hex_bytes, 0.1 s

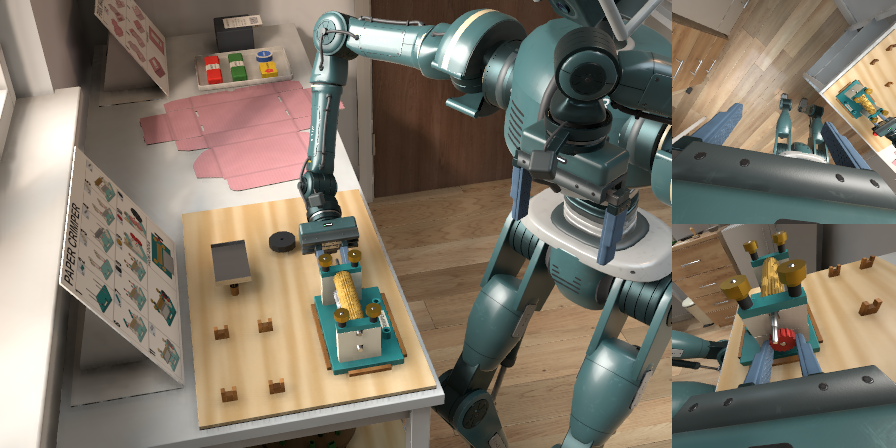R -37 1016 1232, 17 43 -89, -98 0 -19, 32. L 239 587 790, 0 100 0, -66 0 75, 110. Base. Camera 1065, -2 58 81, 100 4 0

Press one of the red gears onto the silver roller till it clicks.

8157FE81E800800800CE6800800800800800800000800800800
